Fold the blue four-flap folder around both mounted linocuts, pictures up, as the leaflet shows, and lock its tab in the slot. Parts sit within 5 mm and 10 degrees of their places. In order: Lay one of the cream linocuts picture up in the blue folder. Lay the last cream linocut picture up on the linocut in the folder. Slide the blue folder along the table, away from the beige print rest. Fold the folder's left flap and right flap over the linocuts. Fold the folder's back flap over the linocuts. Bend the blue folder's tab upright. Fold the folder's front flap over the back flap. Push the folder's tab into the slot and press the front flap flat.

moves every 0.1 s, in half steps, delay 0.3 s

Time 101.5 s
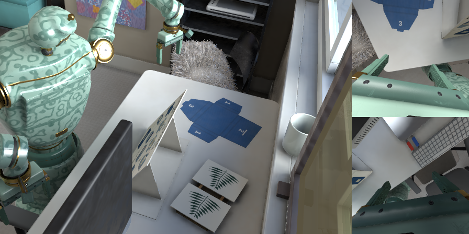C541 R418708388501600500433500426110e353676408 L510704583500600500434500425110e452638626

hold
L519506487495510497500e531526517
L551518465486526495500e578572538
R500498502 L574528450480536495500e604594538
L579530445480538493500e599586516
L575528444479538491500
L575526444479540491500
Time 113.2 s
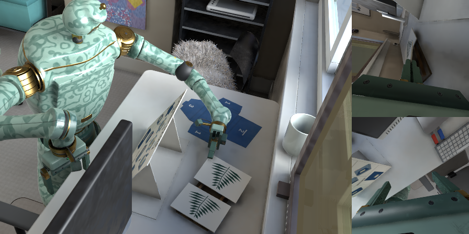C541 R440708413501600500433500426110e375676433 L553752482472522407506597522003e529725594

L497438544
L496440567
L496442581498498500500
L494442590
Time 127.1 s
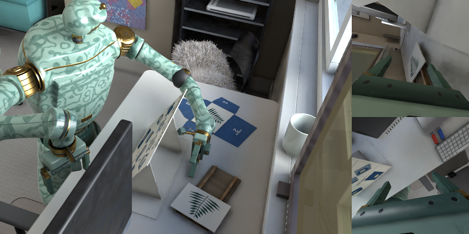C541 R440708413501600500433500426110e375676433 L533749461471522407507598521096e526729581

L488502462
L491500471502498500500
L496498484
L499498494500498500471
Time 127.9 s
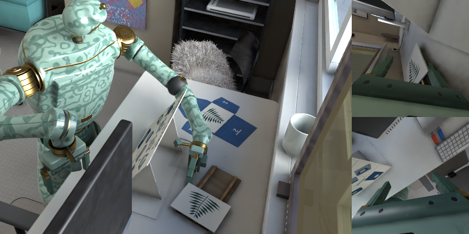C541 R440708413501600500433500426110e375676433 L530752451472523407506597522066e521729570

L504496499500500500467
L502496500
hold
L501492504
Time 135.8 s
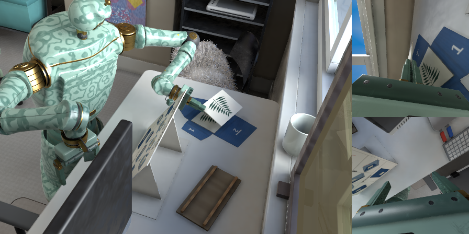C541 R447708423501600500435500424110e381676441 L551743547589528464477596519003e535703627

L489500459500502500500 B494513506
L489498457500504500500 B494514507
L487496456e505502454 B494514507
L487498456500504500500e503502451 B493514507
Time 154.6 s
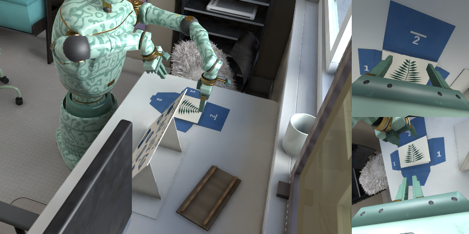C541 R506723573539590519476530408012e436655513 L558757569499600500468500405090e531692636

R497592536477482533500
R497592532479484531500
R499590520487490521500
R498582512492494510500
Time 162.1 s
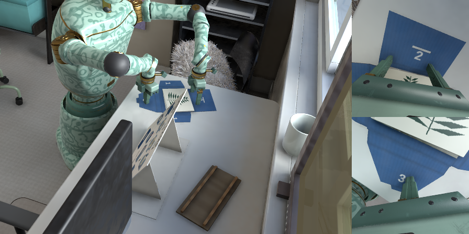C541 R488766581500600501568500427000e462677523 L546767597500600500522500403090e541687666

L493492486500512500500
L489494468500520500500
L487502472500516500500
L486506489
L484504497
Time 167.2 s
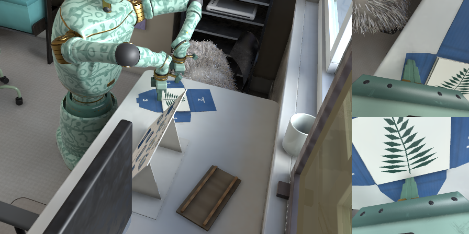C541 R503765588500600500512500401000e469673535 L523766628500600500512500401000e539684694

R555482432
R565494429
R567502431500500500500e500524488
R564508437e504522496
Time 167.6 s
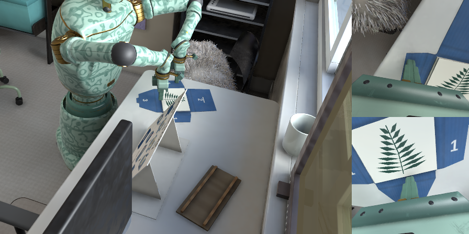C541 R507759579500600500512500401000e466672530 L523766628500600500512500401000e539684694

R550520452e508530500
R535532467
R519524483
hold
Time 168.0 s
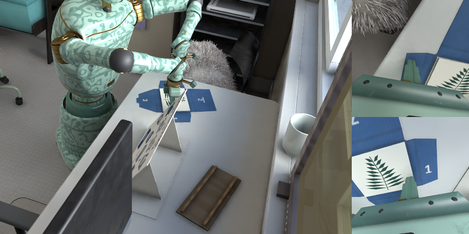C541 R521760565500600500512500401000e466678528 L523766628500600500512500401000e539684694

hold
hold
hold
R498504504
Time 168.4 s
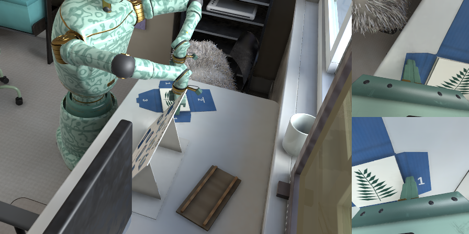C541 R524764562500600500512500401000e467681528 L523766628500600500512500401000e539684694

R496508510
R496506512
R496502512
R498498508
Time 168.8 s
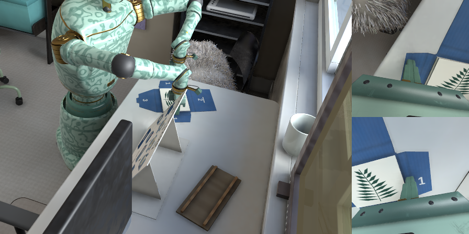C541 R524765563500600500512500401000e468682529 L523766628500600500512500401000e539684694

R500498504 L500506500
R502496496 L500500500
R506490488502500500520 L500490500498500500520
R533482477506500500500 L498482496494500498500
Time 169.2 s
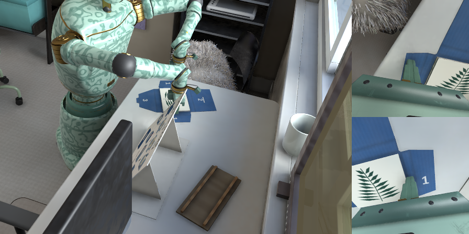C541 R523765565500600500512500401000e468681529 L523766628500600500512500401000e539684694

R559478470512500500537 L496478492488500496540
R547488464 L498486494492500498532
R521502463 L498498498496500500500
R505512474500500500500 L498508498
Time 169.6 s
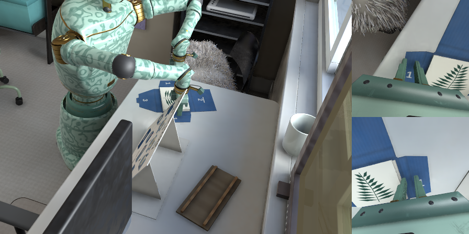C541 R530762560500600504512504401049e468684529 L523764628501600496512496401046e539683696

R500518488 L498514500
R500520498 L500516502
R500516500 L500516502
R498508502 L500510500
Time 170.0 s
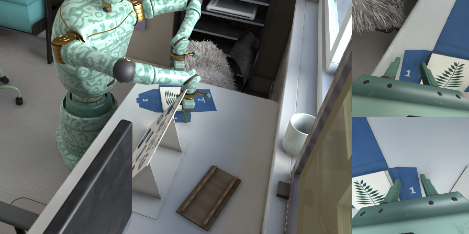C541 R532764555499600506512506401052e468687529 L523765627501600494512494401052e539684697

R498504500
hold
hold
L494498498500500500500
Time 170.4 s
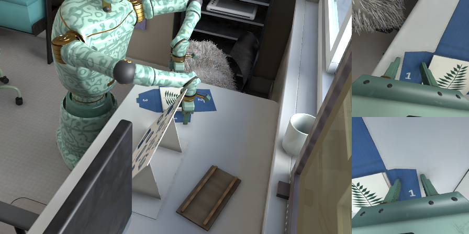C541 R533765555500600506513506401052e469688529 L523766627501600494512494401052e539685696

L488492494502500500500
L473492487506500502500
L461496482508500502500
L469500479506500502500
L485500483
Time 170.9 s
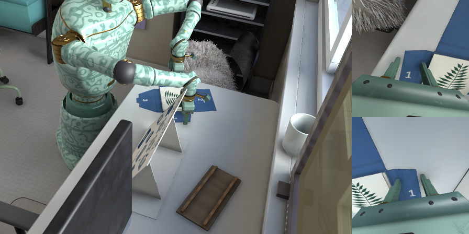C541 R533766555500600505512505401052e469688529 L521765627501600496512496401052e540683693

L495500486
L498500490500500500500
L500500494
hold
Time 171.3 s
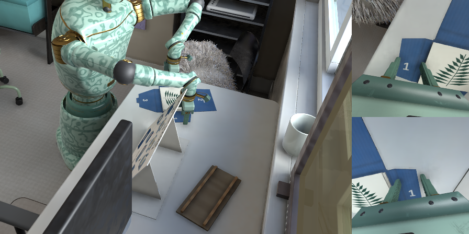C541 R533766555500600505512505401052e469688529 L516766623500600500512500401052e541682685

hold
hold
L504498512
L513496524
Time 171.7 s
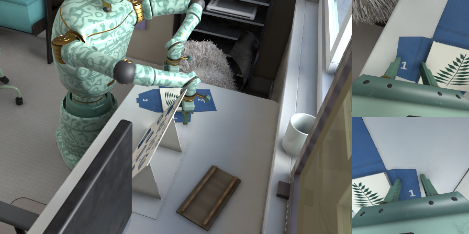C541 R533766555500600505512505401052e469688529 L516766622500600500512500401052e541682684

L527496527494500498500
L537498525490500496500
L529506517492500498500
L510512508
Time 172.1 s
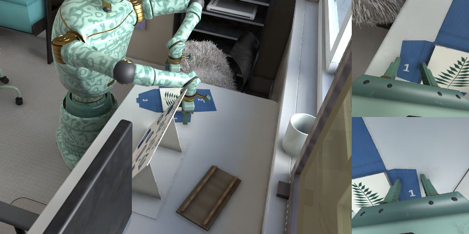C541 R533766555500600505512505401051e469688529 L519765625500600498512498401052e540683691

L500508500
hold
hold
R496504506 L500502492
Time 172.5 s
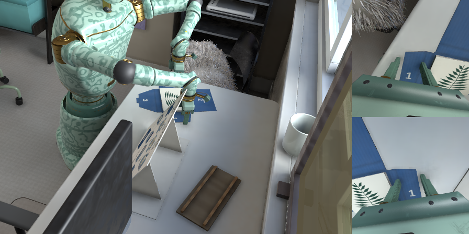C541 R533766555500600505512505401051e469688529 L523766627501600495512495401052e539685696

R496502512 L499500484
R495502514 L499500484
R496500510 L500498490
R498494506 L500492496
R498488506 L500486498
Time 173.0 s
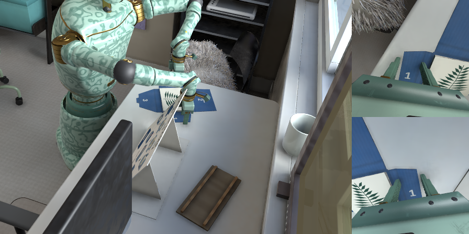C541 R532766556500600505513505401052e469688529 L523766626501600495512495401052e540685694

R498488504 L500486498
L498494500
hold
hold
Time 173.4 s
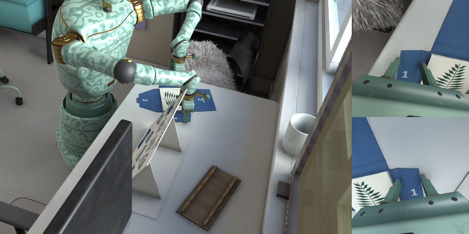C541 R532764557499600506512506401052e469687529 L523765625501600495512495401052e539684694

R498498498 L500500504
R500498496 L500500508
R500500492 L498502510
R500504492 L498502510
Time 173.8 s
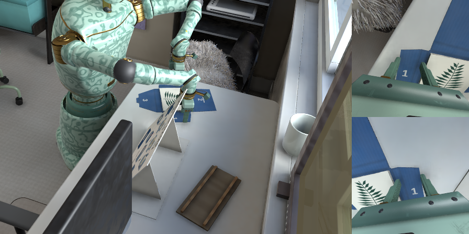C541 R532764557499600506512506401052e469687529 L523764625501600495512494401052e539684694

R500508494 L498506506
R500510500 L498510502
R498506506 L500508494
R498502510 L502502490
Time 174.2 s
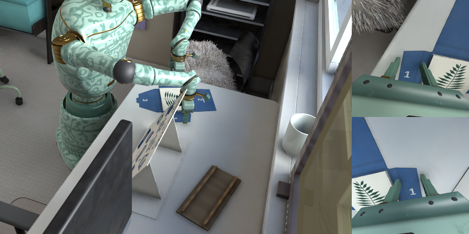C541 R532765555499600506512506401052e468688528 L523765627501600495512494401052e539684696

R498502510 L502500490
R498500508 L500498494
R498494508e502490504 L500492498
R498486506 L500484498
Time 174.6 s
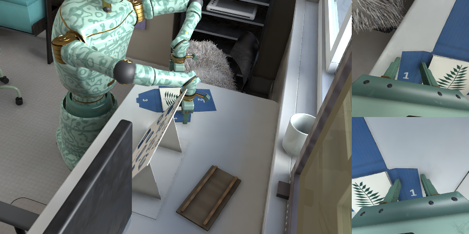C541 R532765556500600505512505401052e469688529 L523766625501600495512495401052e539685694

R498478508 L500476496
R498474508 L498474494
R498478508 L500478492
R496482508 L502482490
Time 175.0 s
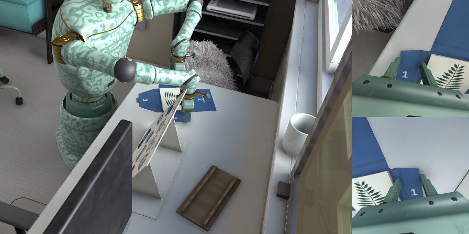C541 R532763557499600506512506401052e469686530 L523764625501600495512495401052e539683694

R497478514 L501478486498502500500
R497472516502500500500 L499472484
R500470496500500500500 L496472506500500500500
R503476468496500500460 L495478532502500500460
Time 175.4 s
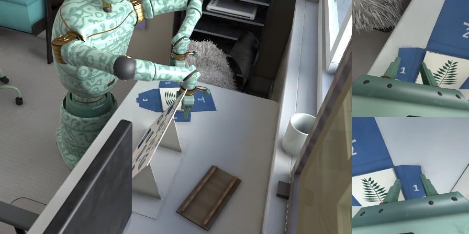C541 R532759559500600506512506401052e469683530 L523759623501600494512494401052e539681693

R508490444494500500460 L492490558506500502460
R509506432494500498465 L491506570508500502460
R506522448494500498500 L492520552508500502484
R501528474494500500500 L495528528506500502500e498510510
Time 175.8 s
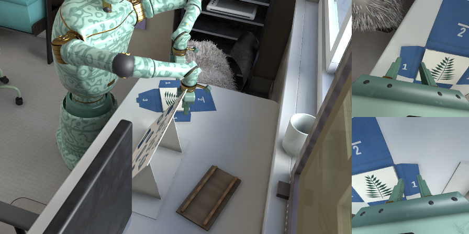C541 R533754554500600504512504401011e467681529 L523755628501600496512496401016e537678699

R500520492 L498520510e502504496
L500508502502500500500
hold
L498498500
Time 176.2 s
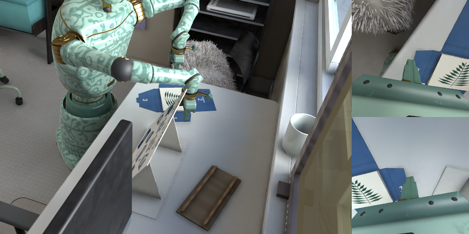C541 R533759547499600501512501401000e467685527 L522760636500600499512500401000e536680703

hold
hold
hold
hold
hold
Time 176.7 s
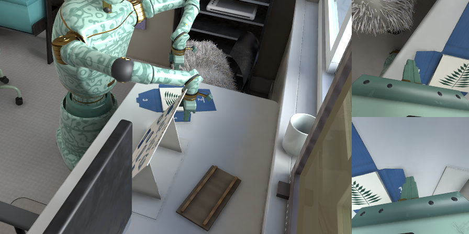C541 R533759546500600500512500401000e467685527 L522760636500600500512500401000e536680703

R498498502
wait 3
R495504522506500500530 L501504482494500498530
R492510544512500500540e502502504 L505510464488498496540
R494516544508500500540 L505518462490498498540
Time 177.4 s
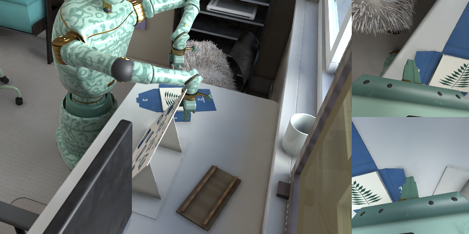C541 R533759547500600500512500401000e467685527 L522760636500600500512500401000e536680703

R495520532504500500513 L503522472496500500519
R497524520 L501524482
R496522512 L501522486
R496512512 L500512490
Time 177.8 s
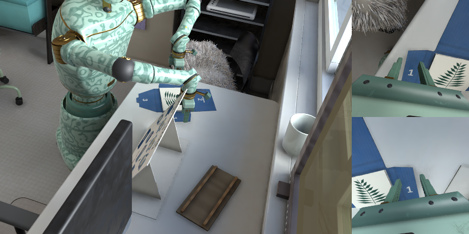C541 R532762555500600506512506401052e468686528 L523763629501600495512495401052e538682698

R496504512 L500504490
R498500510 L500500492
R498500508 L500498494
R498494508 L500492494
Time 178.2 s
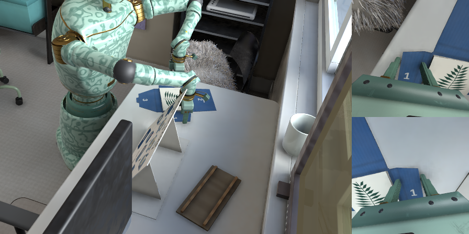C541 R532765557500600506512506401052e469687529 L523766626501600495512494401053e539684695

R498488508 L500486494
R498482510 L502482494
R498480512 L502480492
R499480514 L502478488
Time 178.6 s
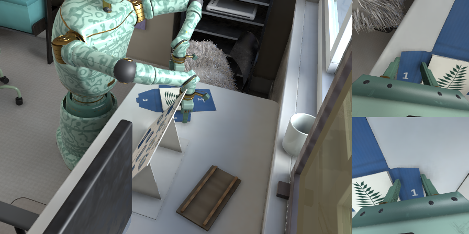C541 R532765557500600505512505401053e469687529 L523765626501600495512495401054e539683694

R497480518 L501476486
R495474524 L501472480496500498500
R495472524 L501470478
R498474504 L500472500498500500500
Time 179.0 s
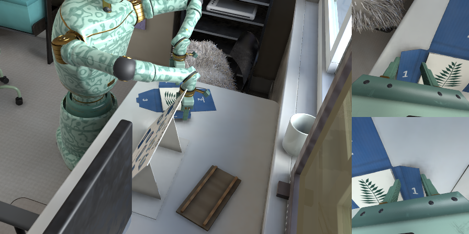C541 R532760558500600505512505401053e468684530 L523761625500600496512496401054e539681693

R505476474500500500460 L497478528502500500460
R508486444496500500460 L490488556504500500460
R507502430494500500460 L489502568506500500460
R506518446492500500481 L492518554506500502500
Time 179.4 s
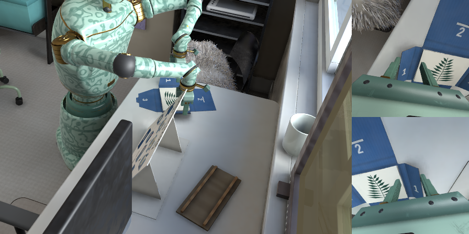C541 R532755559500600505513505401050e468681529 L523756625501600495512495401041e538678695

R505526470492500498500 L497526530506500502500
R502520490 L499520514
L498508504
R498498500 L498500500502500500500
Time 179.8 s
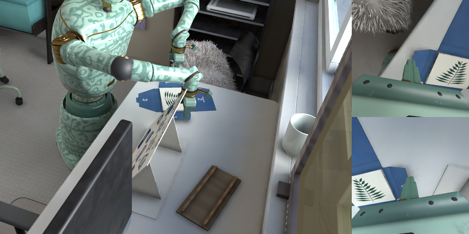C541 R533758548500600501513501401000e467684527 L522759635500600499512499401000e536680704

hold
hold
hold
hold
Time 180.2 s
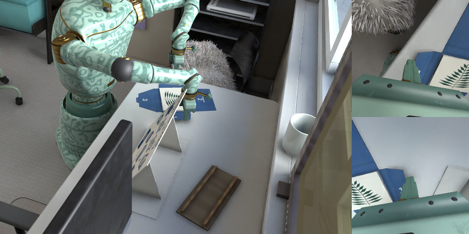C541 R533759547500600500513500401000e467684527 L522760636500600500512500401000e536680703

R498520502e504506504 L498520500
R498540504 L498540500
R498536508 L500536496
R498514510 L500514490
R496492510 L500492488
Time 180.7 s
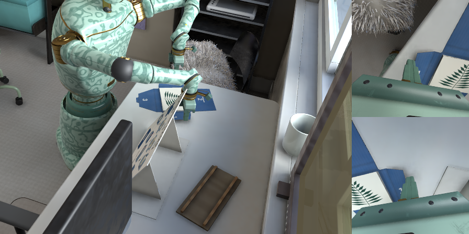C541 R533762547500600500513500401000e468686528 L521763636500600500512500401000e537683702

R496478512 L500478488
R497466520 L501468482
R495460528 L503462476
R495462532 L503464470498500500500
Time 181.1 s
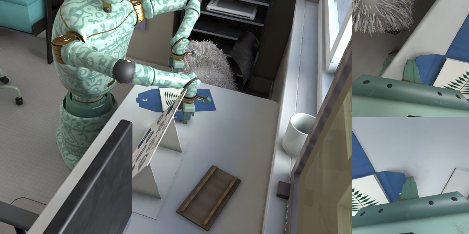C541 R533764549500600500512500401000e468686528 L522765634500600501512501401000e538682699

R493470536 L503468466
R495476536 L505476466
R495480536 L505480464
R493486538506500502500 L505486462494500498500
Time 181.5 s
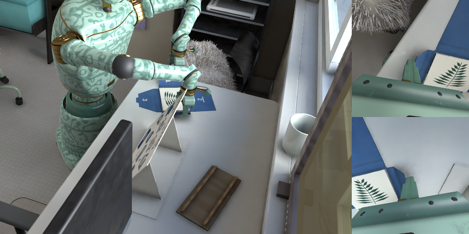C541 R532756554500600500513500401000e468681530 L522758629500600500512500401000e538678695

R494492542512500502500 L504492460488500498500
R494500544518500503500 L504500458482500497500
R494506546522500503500 L504506458478500497500
R494514544522500503500e502518498 L504512460478500497500
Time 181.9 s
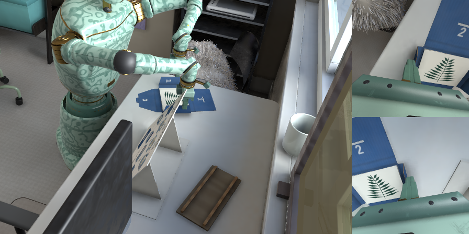C541 R531753562500600502512502401000e469679532 L523754621500600498512498401000e539676690

R492520540520500503500 L505518464480500497500
R493522532518500501500 L505522470482500497500
R495522524516502501500 L503522476484500499500
R497520518 L501518484490500498500
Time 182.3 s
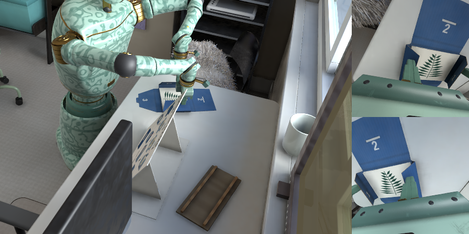C541 R530755572498599517512517402000e470683531 L524756612502599483512483402000e540681689

R497514514 L502512490
R498506508 L500512494
R500500498 L500514498500500502500
R503482476494498500500 L498510500499500514500
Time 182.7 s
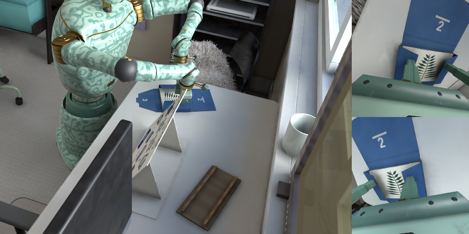C541 R529760576497597526511526404000e470687531 L525760608503597475511474404000e541685689

R506464450488500498500 L498502500495500528500
R509466424478500497500 L498498500495500534500
R509474414472500495500 L500498500495500532500
R493464436475500487500 L500498500497500522500
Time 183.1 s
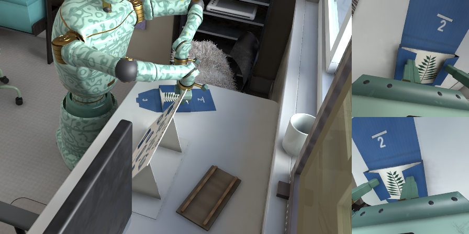C541 R530758574497597523512523403000e469685530 L525762607497596474513475404000e541688690

R469450475485500479540
R441456514489502476540e448434462
R426478543493502476540e453438474
R426494559497500476540
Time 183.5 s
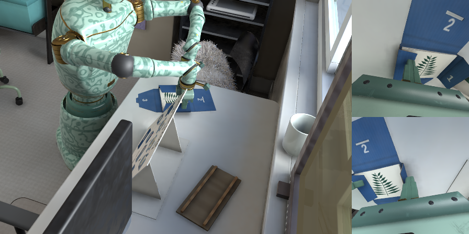C541 R530750559504600507513506401000e463676525 L525762607478593472518475405000e540691693

R434502561501500480540
R460502540504500488532
R485500517
R498500502
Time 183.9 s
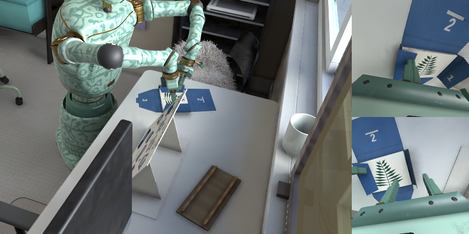C541 R515746569522597502512499401089e455665521 L525762607478593472518475405000e540691693

hold
hold
hold
hold
